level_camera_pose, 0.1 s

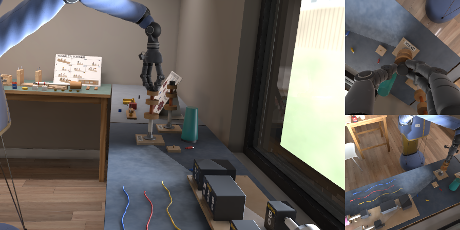R -77 253 1697, 6 100 -5, -68 7 73, 19, tips 0 -23 176, 15 16 176, -15 20 177. Base. Camera 529, 2 22 97, 100 -7 0
R481563674506600495432507573019t500500500i500500500m500500500 B500500500

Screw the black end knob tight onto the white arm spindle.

R482564674497600505438494578004t500531486i500481493m500476491
